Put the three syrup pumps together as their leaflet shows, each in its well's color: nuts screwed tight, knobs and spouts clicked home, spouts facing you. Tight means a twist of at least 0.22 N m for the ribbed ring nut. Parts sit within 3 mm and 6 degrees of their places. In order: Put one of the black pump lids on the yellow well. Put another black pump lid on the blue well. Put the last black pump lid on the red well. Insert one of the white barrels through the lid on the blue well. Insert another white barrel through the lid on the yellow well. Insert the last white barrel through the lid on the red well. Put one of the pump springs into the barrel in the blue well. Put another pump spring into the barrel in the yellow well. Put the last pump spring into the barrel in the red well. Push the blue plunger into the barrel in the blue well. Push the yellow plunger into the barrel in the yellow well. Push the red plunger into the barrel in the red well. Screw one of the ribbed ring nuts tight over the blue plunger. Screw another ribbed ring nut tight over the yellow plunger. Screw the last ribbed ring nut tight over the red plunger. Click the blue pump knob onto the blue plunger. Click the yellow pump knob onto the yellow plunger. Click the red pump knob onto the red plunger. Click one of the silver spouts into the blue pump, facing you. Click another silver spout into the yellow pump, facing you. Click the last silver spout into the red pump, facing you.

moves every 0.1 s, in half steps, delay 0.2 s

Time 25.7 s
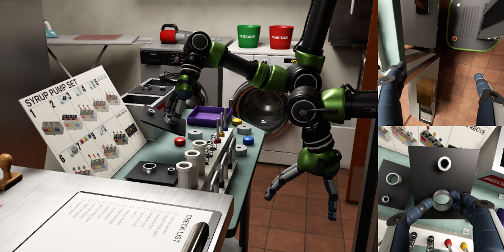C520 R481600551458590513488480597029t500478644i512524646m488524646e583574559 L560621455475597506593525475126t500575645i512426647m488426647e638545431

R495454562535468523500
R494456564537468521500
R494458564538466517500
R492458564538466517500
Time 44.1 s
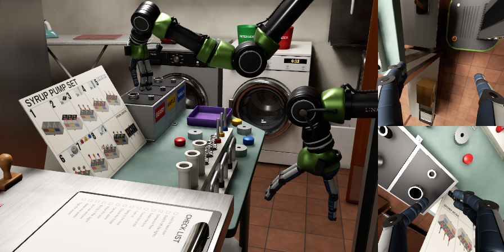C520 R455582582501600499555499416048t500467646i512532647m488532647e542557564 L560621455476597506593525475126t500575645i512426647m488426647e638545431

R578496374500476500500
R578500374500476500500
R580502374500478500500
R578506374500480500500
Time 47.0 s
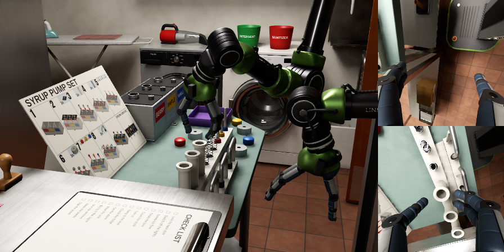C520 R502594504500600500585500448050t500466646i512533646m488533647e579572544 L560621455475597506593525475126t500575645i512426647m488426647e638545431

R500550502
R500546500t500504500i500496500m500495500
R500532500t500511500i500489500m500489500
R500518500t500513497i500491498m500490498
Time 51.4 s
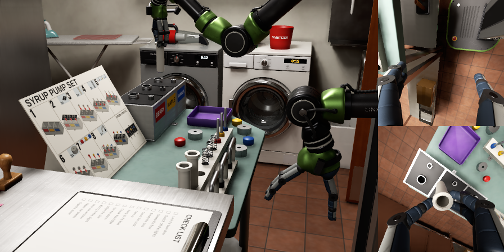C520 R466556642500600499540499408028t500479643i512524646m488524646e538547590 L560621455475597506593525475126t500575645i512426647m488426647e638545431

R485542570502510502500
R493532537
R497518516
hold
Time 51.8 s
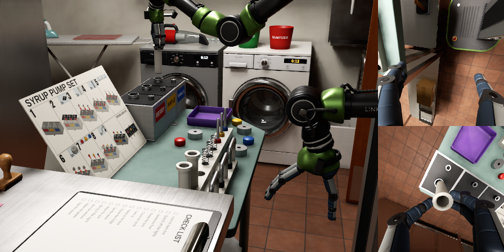C520 R463562658501600499533499406028t500479643i512524646m488524646e535539599 L560621455475597506593525475126t500575645i512426647m488426647e638545431

hold
hold
hold
hold
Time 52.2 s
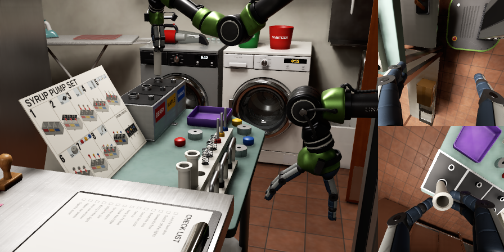C520 R462563660500600500532500405028t500479643i512524646m488524646e535539600 L560621455475597506593525475126t500575645i512426647m488426647e638545431

hold
R501496494t500528487i500471487
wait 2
R503496496
hold
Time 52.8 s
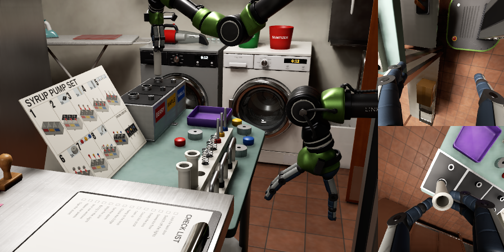C520 R462563659500600500532500405028t500479644i512524646m488523646e535539599 L560621455475597506593525475126t500575645i512426647m488426647e638545431

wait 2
R502506500496500499500m500473489
R504514501494500499500
R504522501
R502530500
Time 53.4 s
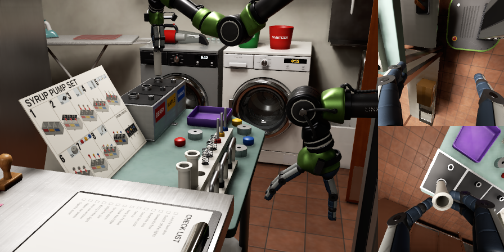C520 R462564659500600499532499405028t500478644i512524645m488523646e535539599 L560621455475597506593525475126t500575645i512426647m488426647e638545431

R502552498
R500572498
R502592498
R502602498
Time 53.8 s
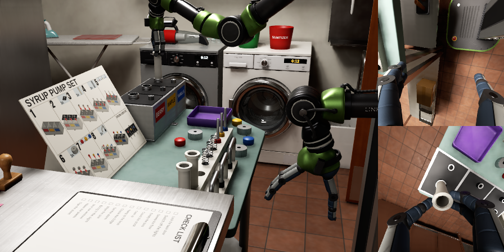C520 R462569660500600497532497405028t500478644i512524645m488523646e536540600 L560621455475597506593525475126t500575645i512426647m488426647e638545431

R502600498
R502588498t500528488
R503570496
R503548496t500522492i500478492m500479493
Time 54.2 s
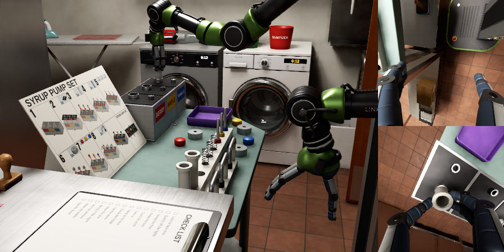C520 R462585660501600497532497405028t500478644i512524645m488523646e538544598 L560621455475597506593525475126t500575645i512426647m488426647e638545431

Rt500508497i500493498m500493498
Rt500500499i500501500m500501500
Rt500499499i500503500m500503500
Rt500498500i500503500m500504500
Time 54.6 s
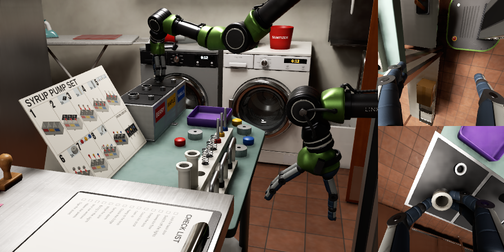C520 R462593659500600497532497405030t500477644i512524645m488523646e540545597 L560621455475597506593525475126t500575645i512426647m488426647e638545431

Rt500497500i500504500m500504500
Rt500493501i500506501m500506500
Rt500492501i500504500
Rt500495501i500503500
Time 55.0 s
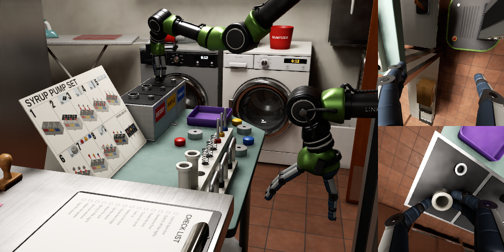C520 R462593659500600497532497405037t500474644i512528646m488528646e540545597 L560621455476597506593525475126t500575645i512426647m488426647e638545431

R500494498
R501478496i500501501m500501501
R502458488
R509440461500496500500
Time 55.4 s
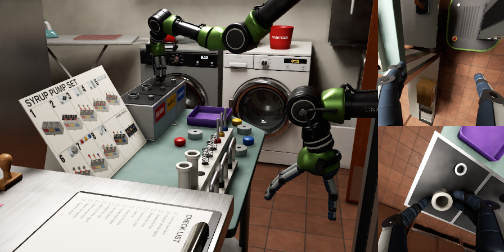C520 R462593659500600497532497405047t500467645i512532646m488532646e540545597 L560621455475597506593525475126t500575645i512426647m488426647e638545431

R515434431500492500500t500499500i500501500m500501500
R523440396500486500500
R525448374500484500500
R530464359500482500500
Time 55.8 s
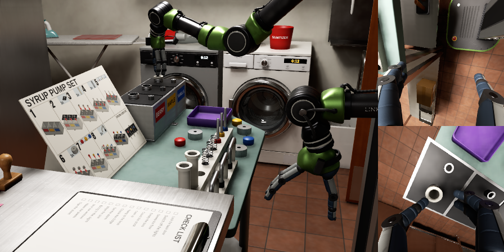C520 R463585653500600498534498406048t500467645i512533647m488533647e541547595 L560621455476597506593525475126t500575645i512426647m488426647e638545431

R531474353500480500500
R532486349500478500500
R532492349500478500500
R532496349500476498500
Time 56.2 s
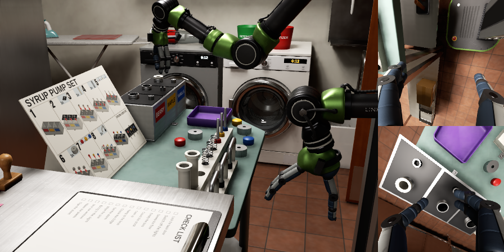C520 R468579632500600498544499410049t500467645i512533647m488533647e546556585 L560621455476597506593525475126t500575645i512426647m488426647e638545431

R532498349500476498500
R532502349500476498500
R532504349500478500500
R533504350500480500500
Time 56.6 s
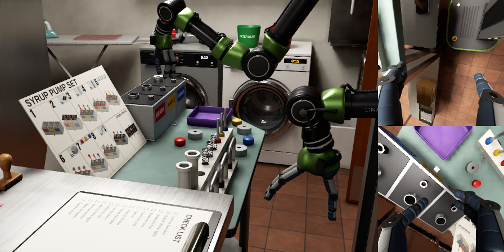C520 R472578609500600499555499416049t500467645i512533647m488533647e553563574 L560621455476597506593525475126t500575645i512426647m488426647e638545431

R533506350498480500500
R533506350498480500500
R533508352498480500500
R531508351500482500500
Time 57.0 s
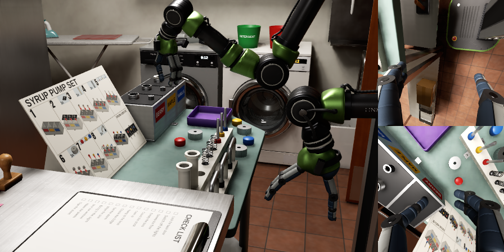C520 R477579586500600500564499423049t500467645i512533647m488533647e560568565 L560621455476597506594525475126t500575645i512426647m488426647e638545431

R531508351500482500500
R531508351500484500500
R533510352498484500500
R533510352498484500500
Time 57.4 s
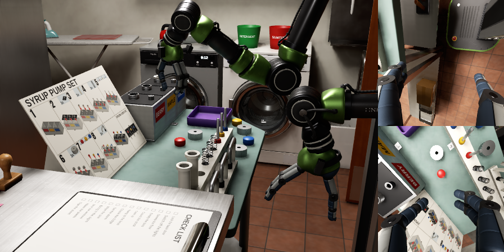C520 R482580562500600500571500430049t500467645i512533647m488533647e566570557 L560621455476597506593525475126t500575645i512426647m488426647e638545431

R533512352498486500500
R531512351500486500500
R531514351500486500500
R531514351500486500500
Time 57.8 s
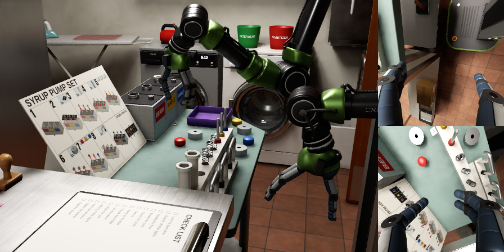C520 R487582539500600500577500436049t500467645i512533647m488533647e570571551 L560621455475597506593525475126t500575645i512426647m488426647e638545431

R531518353498488500500
R531520353498488500500
R531522353498488500500
R532526355500490500500
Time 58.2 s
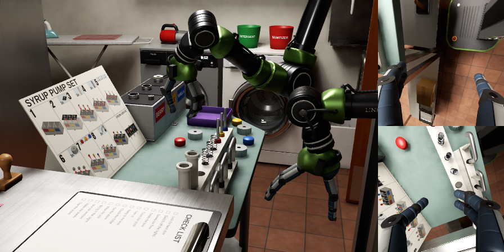C520 R491585516500600500581500441049t500467645i512533647m488533647e571570544 L560621455475597506593525475126t500575645i512426647m488426647e638545431

R531532363500490500500
R524536389500492500500
R519538418498492500500
R511526453
